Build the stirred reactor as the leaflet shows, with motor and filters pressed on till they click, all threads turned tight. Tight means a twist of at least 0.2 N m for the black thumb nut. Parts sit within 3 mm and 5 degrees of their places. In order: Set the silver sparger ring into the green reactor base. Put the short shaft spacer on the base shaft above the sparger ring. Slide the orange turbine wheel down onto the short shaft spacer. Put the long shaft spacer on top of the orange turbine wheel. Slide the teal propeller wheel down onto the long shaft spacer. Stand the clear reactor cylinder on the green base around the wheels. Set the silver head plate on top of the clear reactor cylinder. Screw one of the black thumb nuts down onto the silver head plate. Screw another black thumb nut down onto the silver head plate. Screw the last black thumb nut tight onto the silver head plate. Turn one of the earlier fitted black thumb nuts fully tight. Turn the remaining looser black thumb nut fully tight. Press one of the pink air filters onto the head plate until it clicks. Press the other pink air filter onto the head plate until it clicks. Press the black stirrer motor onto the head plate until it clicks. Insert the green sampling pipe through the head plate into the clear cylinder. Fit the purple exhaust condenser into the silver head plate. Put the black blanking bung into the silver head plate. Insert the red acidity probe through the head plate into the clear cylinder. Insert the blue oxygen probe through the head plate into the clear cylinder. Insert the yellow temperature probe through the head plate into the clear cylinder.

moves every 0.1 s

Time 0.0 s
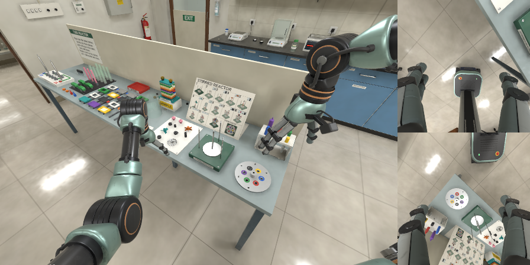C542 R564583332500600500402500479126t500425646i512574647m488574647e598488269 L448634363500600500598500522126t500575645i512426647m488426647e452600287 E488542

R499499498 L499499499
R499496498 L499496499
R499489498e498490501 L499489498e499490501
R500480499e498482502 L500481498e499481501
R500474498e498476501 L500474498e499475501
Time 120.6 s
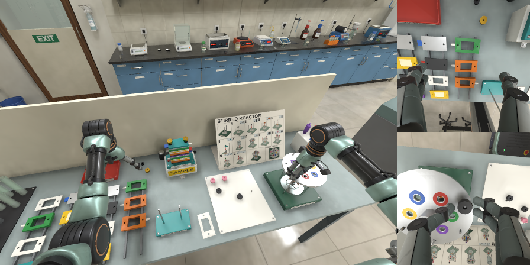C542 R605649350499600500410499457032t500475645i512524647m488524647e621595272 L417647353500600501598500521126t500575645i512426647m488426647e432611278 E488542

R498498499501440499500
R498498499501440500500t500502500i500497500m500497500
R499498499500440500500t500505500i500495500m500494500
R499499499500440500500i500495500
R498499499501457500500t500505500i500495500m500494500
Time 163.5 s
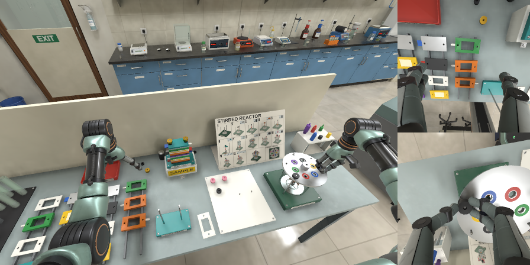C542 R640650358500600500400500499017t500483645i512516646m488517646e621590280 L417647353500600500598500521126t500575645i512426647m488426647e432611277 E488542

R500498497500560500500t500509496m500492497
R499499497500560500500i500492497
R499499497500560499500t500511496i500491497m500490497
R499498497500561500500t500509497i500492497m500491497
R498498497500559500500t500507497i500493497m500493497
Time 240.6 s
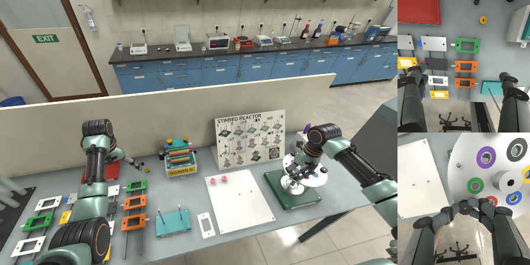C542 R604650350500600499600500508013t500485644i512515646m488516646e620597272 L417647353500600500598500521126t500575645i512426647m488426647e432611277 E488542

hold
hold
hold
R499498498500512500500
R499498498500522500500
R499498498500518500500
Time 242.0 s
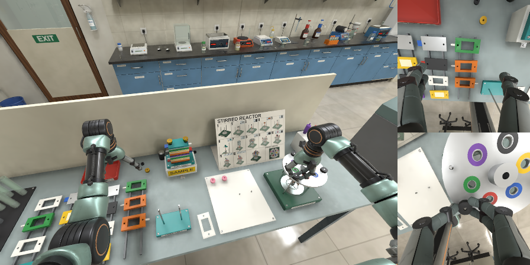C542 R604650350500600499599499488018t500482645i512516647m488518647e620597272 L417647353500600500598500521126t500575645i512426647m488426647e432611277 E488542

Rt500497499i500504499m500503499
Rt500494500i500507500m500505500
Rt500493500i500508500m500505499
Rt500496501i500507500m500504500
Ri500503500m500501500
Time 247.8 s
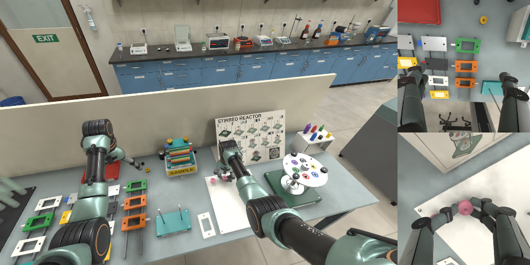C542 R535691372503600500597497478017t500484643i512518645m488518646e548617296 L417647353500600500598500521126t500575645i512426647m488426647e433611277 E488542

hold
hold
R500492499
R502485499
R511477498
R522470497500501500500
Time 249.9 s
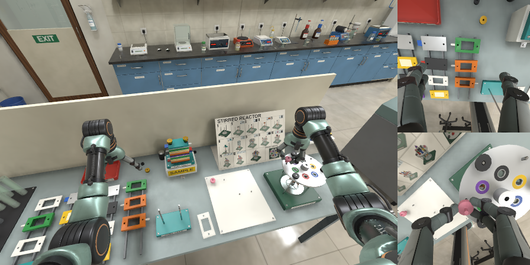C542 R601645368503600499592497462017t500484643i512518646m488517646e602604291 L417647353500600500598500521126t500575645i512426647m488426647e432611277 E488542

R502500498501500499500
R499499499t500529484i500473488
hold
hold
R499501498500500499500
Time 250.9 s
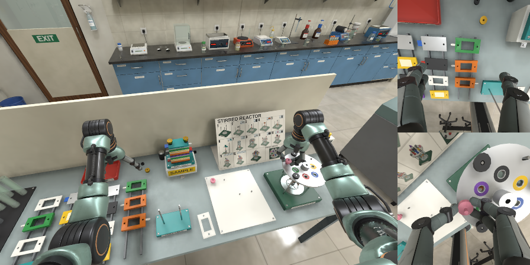C542 R602648367506600499592495462017t500484644i512518645m488517646e601606290 L417647353500600500598500521126t500575645i512426647m488426647e432611277 E488542

R500502499
hold
hold
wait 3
R498498498
hold
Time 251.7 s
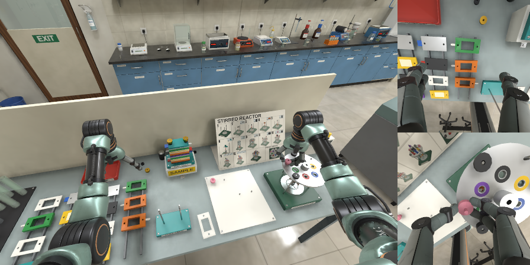C542 R602648367506600499592495462017t500484644i512518645m488517646e601606290 L417647353500600500598500521126t500575645i512426647m488426647e432611277 E488542

hold
hold
R499500498
R499502499
R499503499
R499505498t500529485i500473487m500473487
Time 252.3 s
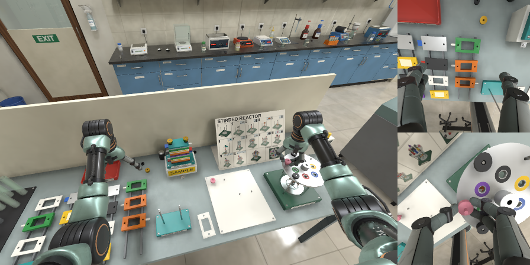C542 R602649368506600499592494462017t500484643i512518645m488517646e601606290 L417647353500600501598500521126t500575645i512426647m488426647e433611278 E488542

R499507498
R499509499
R499511499
R499513499t500530483i500475489m500475489
R499515499
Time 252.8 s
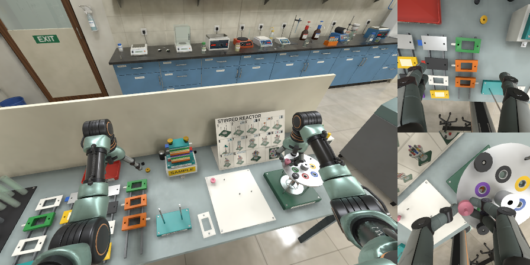C542 R602649369506600500592494462016t500484643i512518645m488517645e601607291 L418647354500600501598500521126t500575645i512426647m488426647e433611279 E488542

R499517499
R500517498
R500517498
hold
R502501501500500500500
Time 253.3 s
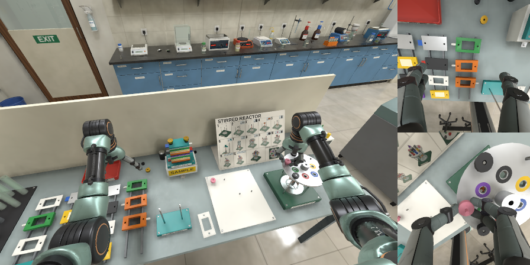C542 R602650369507600500592494462016t500485643i512519645m488518645e601607291 L418647354500600501598500521126t500575645i512426647m488426647e433611279 E488542

hold
hold
hold
hold
hold
L501500500
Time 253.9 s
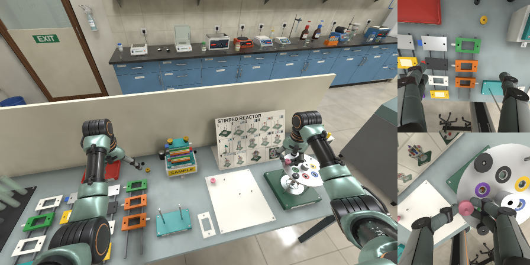C542 R602649368507600500592494462017t500484643i512519645m488518645e601607290 L417647353500600501598500521126t500575645i512426647m488426647e433611278 E488542

R501502501500500501500
R501502501499500502500t500523488i500480492m500480492
Rt500508497i500493498m500493498
Rt500499500i500501500m500501500
Rt500498500i500502500m500502500
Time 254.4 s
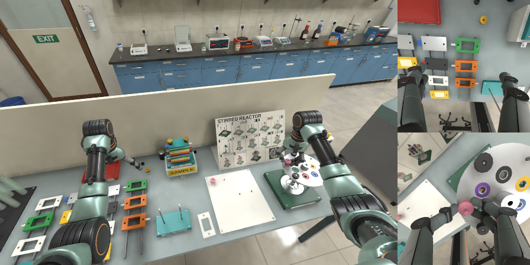C542 R602649368505600499592495462020t500483643i512520645m488519646e601606291 L418647353500600501598500521126t500575645i512426647m488426647e433611278 E488542

Rt500497500i500503500m500503500
Rt500497500i500503500m500503500
hold
Ri500501500
hold
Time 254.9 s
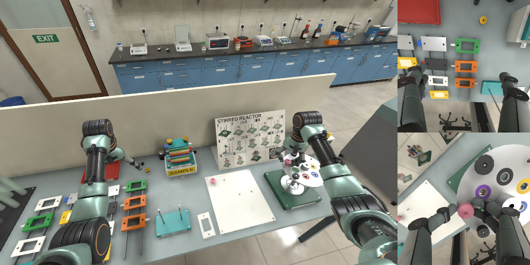C542 R602650368505600499592495462026t500479643i512523646m488523646e600606290 L417647353500600500598500521126t500575645i512426647m488426647e432611277 E488542

hold
Rt500497501i500501500m500501500
Rt500496502i500502501m500502501
Rt500496502
R499498499t500497501
R499492498t500498500m500501500
R498486497t500497500i500502500m500502500
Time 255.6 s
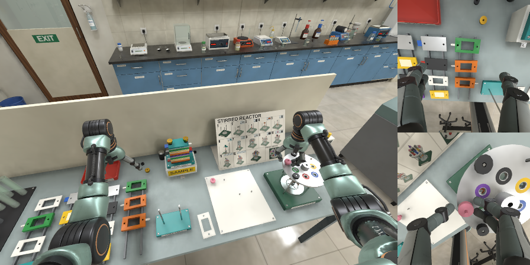C542 R602648368505600499592495462033t500474645i512525646m488525647e600606290 L417647353500600500598500521126t500575645i512426647m488426647e432611277 E488542

R493477499501500500500
R485473501502498501500
R470483507504496501500
R455498510505494501500
R448511510503493501500
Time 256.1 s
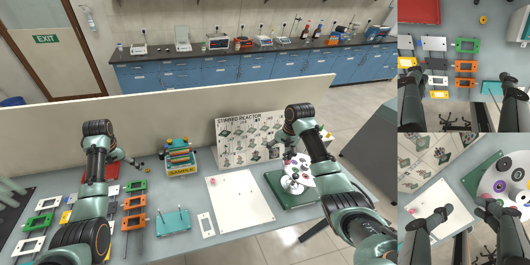C542 R588642372503600505595498468037t500472645i512527646m488527647e595608293 L417647353500600500598500521126t500575645i512426647m488426647e432611277 E488542

R447517507500494501500
R448522503497495500500
R450525500496496499500
R452526498497496499500
R452527496498496499500
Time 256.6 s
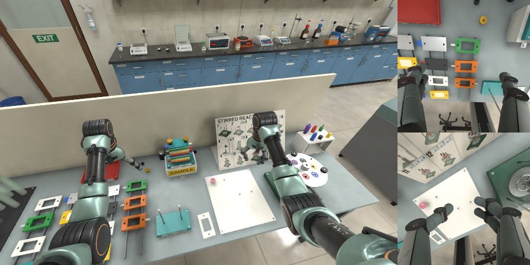C542 R562655373504600500597497476037t500472645i512527646m488527647e572616296 L418647353500600501598500521126t500575645i512426647m488426647e433611277 E488542

R453527495499496500500
R452528495499497500500
R453527495500497500500
R452528495500497500500
R453528495500496500500
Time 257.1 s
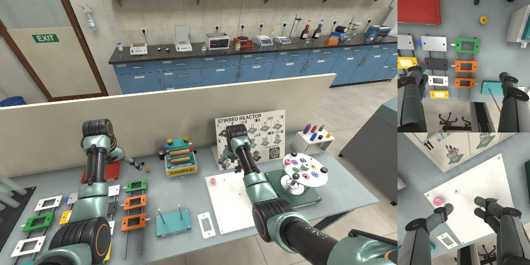C542 R538670371504600499598496482037t500472645i512527646m488527647e553619294 L418647353500600500598500521126t500575645i512426647m488426647e433611277 E488542

R453528495
R458526495501497501500
R464524495501497501500
R477519496
R487514497500499500500
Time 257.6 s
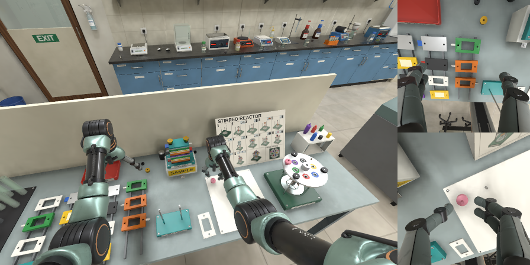C542 R520682369504600499599496486037t500472645i512527646m488527647e540617293 L418647353500600501598500521126t500575645i512426647m488426647e433611277 E488542

R496506499
R499501499
hold
hold
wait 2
R501499500
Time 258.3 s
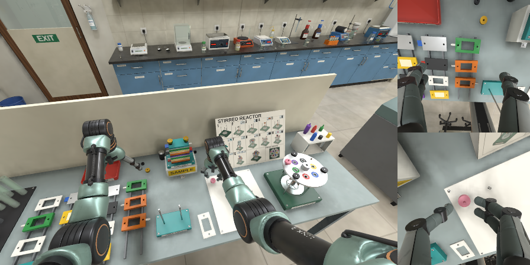C542 R519684369504600499599496487037t500472645i512527646m488527647e539617293 L418647353500600501598500521126t500575645i512426647m488426647e433611277 E488542

R502499500
hold
hold
hold
R499502497
R499507496
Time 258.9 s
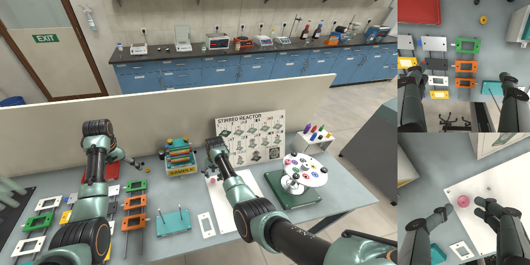C542 R519684369504600499599496487037t500472645i512527646m488527647e539617293 L418647353500600501598500521126t500575645i512426647m488426647e433611277 E488542

R499513496
R500516498
R500514499
R500510499
hold
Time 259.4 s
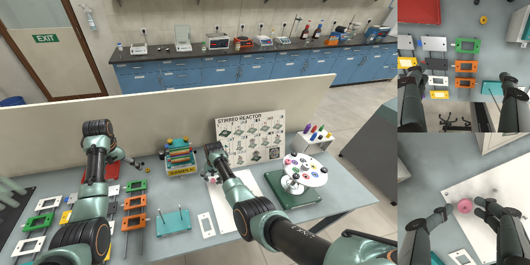C542 R519691369504600499599496487037t500472645i512527646m488527647e539616294 L418647353500600501598500521126t500575645i512426647m488426647e433611277 E488542

hold
hold
Rt500504500i500496500m500496500
R501499499t500511500i500488500m500488500
Rt500512500m500488500
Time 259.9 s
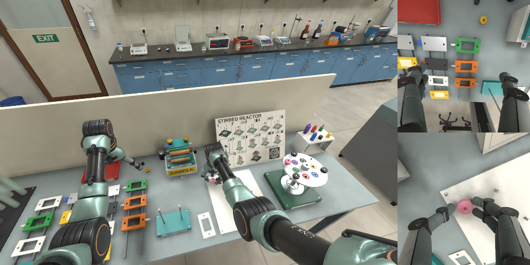C542 R519692369504600499599496487025t500479645i512521647m488521647e539616294 L418647353500600501598500521126t500575645i512426647m488426647e433611277 E488542

Rt500504499i500497499m500496499
Rt500514494i500490496m500490496
Rt500524488i500481492m500482492
Rt500529484i500476490m500477490
Rt500528485i500476490
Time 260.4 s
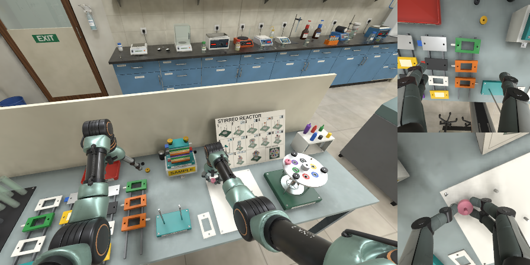C542 R519692369504600499599496487017t500483644i512518646m488517646e539616294 L418647353500600500598500521126t500575645i512426647m488426647e433611277 E488542

Rt500529484i500475489m500476489
Rt500529484i500474488
Rt500530484i500473488m500475489
Rt500530483
Rt500531482m500475488
R500498499
R500493499
R502486499
R513480500500502500500
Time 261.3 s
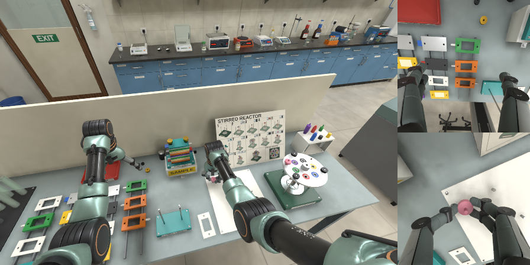C542 R519688369504600499599496486017t500483644i512518646m488516646e539617293 L418647353500600500598500521126t500575645i512426647m488426647e433611277 E488542

R527477503500503500500
R541477506500505500500
R549478508500506501500
R554477509500506500500
R553477509500506500500
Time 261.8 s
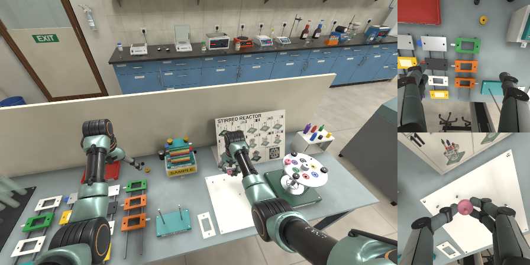C542 R542677373503600499597497477017t500483644i512518646m488516646e552619294 L417647353500600500598500521126t500575645i512426647m488426647e433611277 E488542

R552477510500506500500
R552476511500506500500
R552474511500505500500
R550473510500505500500
R550471510501506500500t500530483i500472487
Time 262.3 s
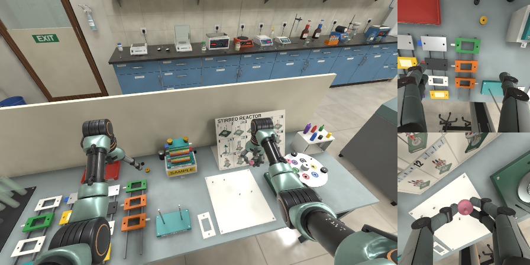C542 R569664379503600499595497468017t500483644i512518646m488516646e570614299 L417647353500600500598500521126t500575645i512426647m488426647e433611277 E488542

R548471509501506501500
R548469506501506501500
R549468503500507500500
R550469499500508499500
R550472495499508499500
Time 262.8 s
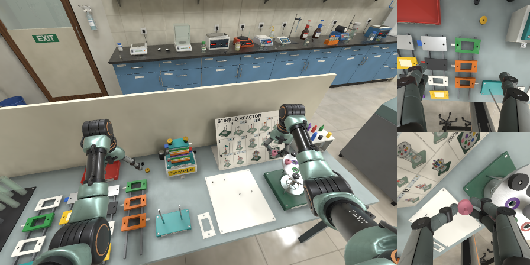C542 R594649381502600499590498456017t500483644i512518646m488516646e587604302 L417647353500600500598500521126t500575645i512426647m488426647e433611277 E488542

R551476491499509499500
R551480488499510499500
R554487487499512499500
R555493488499512499500
R553499490500512499500
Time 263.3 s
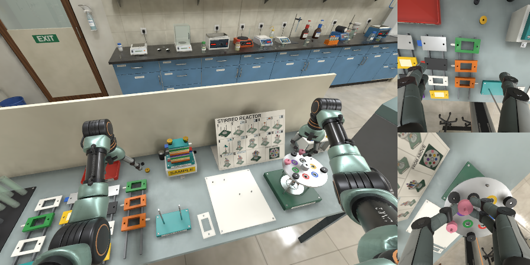C542 R622642376503600497579496439017t500483644i512518646m488516646e601595301 L417647353500600501598500521126t500575645i512426647m488426647e432611277 E488542

R546503492501510500500
R531507495501507500500
R518507497500504500500
R506504498
hold
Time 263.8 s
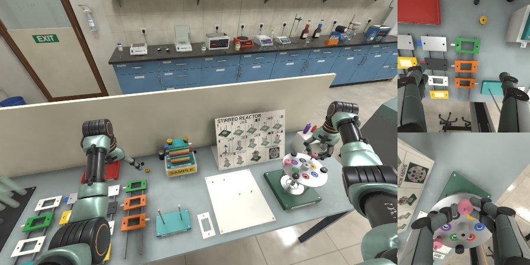C542 R634646375502600497574496432017t500483644i512518646m488516646e604589302 L417647353500600500598500521126t500575645i512426647m488426647e432611277 E488542

R499499498501500499500
hold
R499498498
hold
hold
R498500498
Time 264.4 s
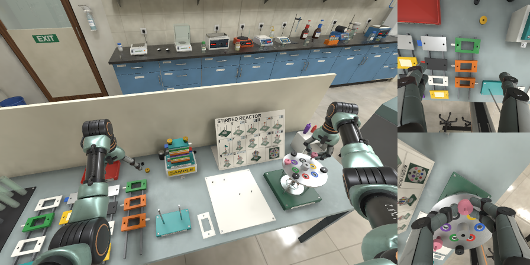C542 R634646375503600498573496432017t500483644i512518646m488516646e604590301 L417647353500600500598500521126t500575645i512426647m488426647e432611277 E488542

R497501498499500499500
R497502498
R498503498500500499500
R500503498
R499503499
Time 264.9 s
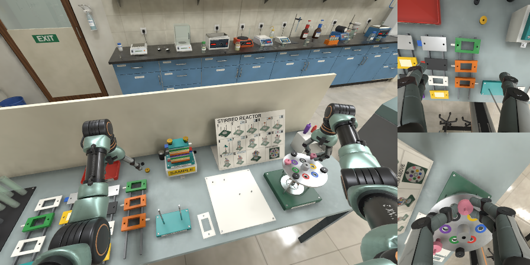C542 R634648375504600497573495432017t500483644i512518646m488516646e604591301 L417647353500600500598500521126t500575645i512426647m488426647e432611277 E488542

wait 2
R499498498
hold
R499499498
R499500498
R499502498
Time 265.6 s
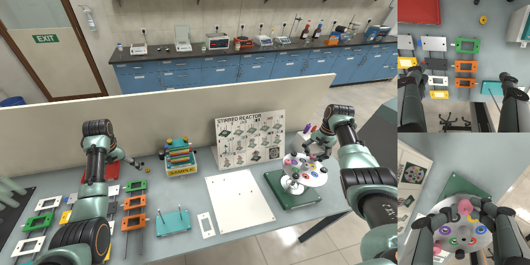C542 R634648375504600497573495432017t500483644i512518646m488516646e603591302 L417647353500600500598500521126t500575645i512426647m488426647e432611277 E488542

R499504498
R499505498
R499507498
R499509499
R499511499
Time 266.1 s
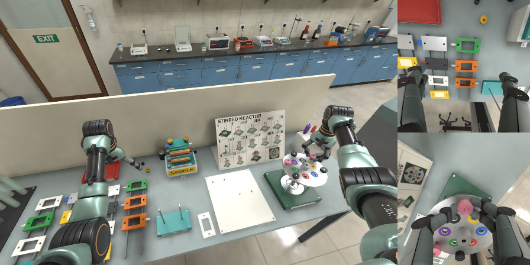C542 R634649376504600497573495432017t500483644i512518646m488516645e604591303 L418647353500600501598500521126t500575645i512426647m488426647e433611278 E488542

R499513498
R499514498t500531482i500473488
R499516498
hold
R500516498
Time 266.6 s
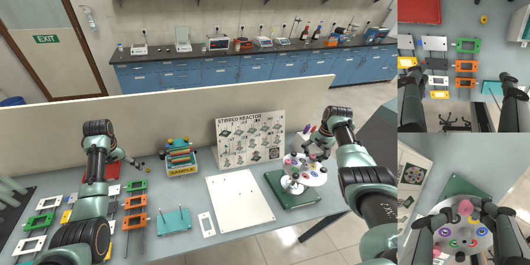C542 R635650376505600498573495432016t500484643i512519646m488517645e604591304 L418647354500600501598500521126t500575645i512426647m488426647e433611279 E488542

hold
hold
hold
R500517498
R500518498
R500520498
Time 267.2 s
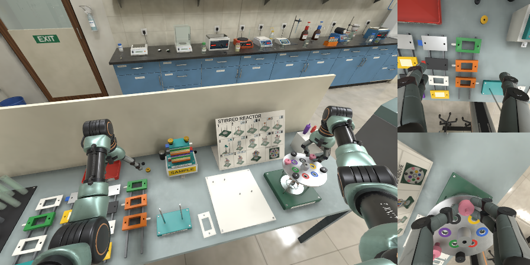C542 R635650377505600498573495432016t500485643i512519646m488517645e604591305 L418647354500600501598500521126t500575645i512426647m488426647e434611279 E488542

R500521498
hold
hold
hold
R500516498
R500512498
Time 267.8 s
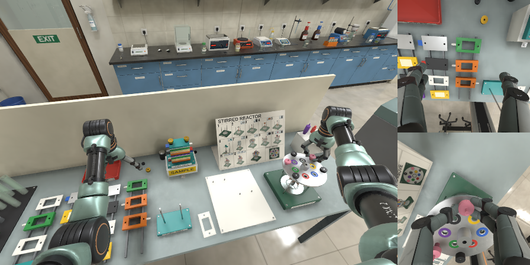C542 R635650377505600498573494432016t500485643i512519645m488517645e603590305 L418647354500600501598500521126t500575645i512426647m488426647e434611279 E488542

R500507498
R500503498
R500499498
R500496498t500523488i500479492m500480492
R500496498t500508497i500492498m500493498
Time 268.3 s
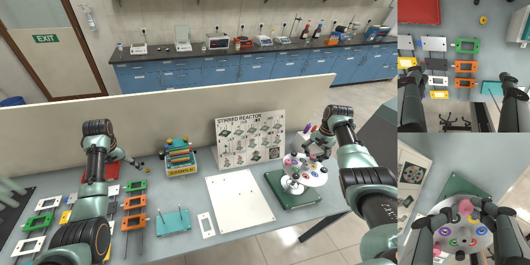C542 R634649375504600496573495432017t500484643i512519646m488518645e603591302 L417647353500600500598500521126t500575645i512426647m488426647e432611277 E488542

Rt500499500i500501500m500501500
Rt500499500i500502500m500502500
Rt500498499i500503500m500503500
Rt500498499i500503500m500503500
hold
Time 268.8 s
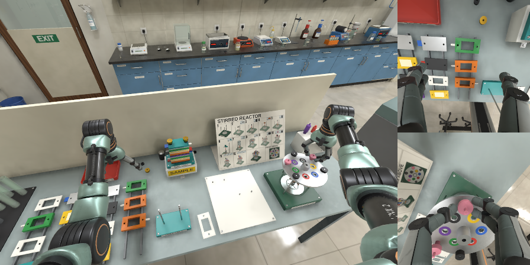C542 R634649375504600497573495432025t500480643i512523646m488522646e603591302 L417647353500600501598500521126t500575645i512426647m488426647e432611277 E488542

Ri500501500
Rt500497501i500501500m500502500
Rt500496502i500501500m500503500
Rt500495502i500502500
Rm500502501
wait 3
R498498498t500499501
R497498497
hold
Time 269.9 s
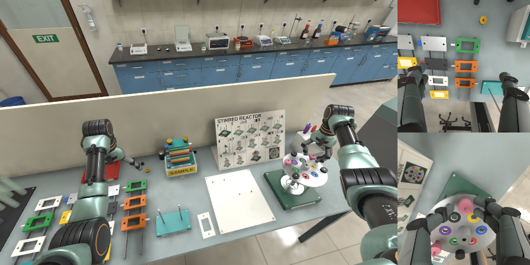C542 R633649375504600497573495432034t500474646i512525646m488525647e603591301 L417647353500600500598500521126t500575645i512426647m488426647e432611277 E488542

hold
hold
R499494499
R499487499t500496500i500504501m500504500
R498476497t500492500i500508501m500508500
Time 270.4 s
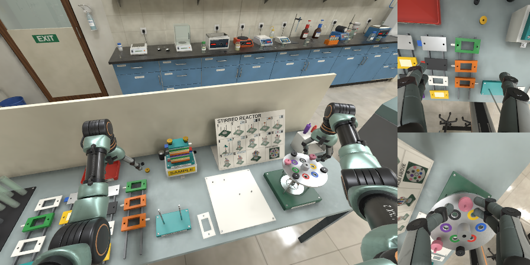C542 R633646375504600497573495432038t500472646i512527647m488527647e604591301 L417647353500600500598500521126t500575645i512426647m488426647e432611277 E488542

R494469494
R482473486501500501500i500505500
R469483478
R462490472501500502500
R459491470
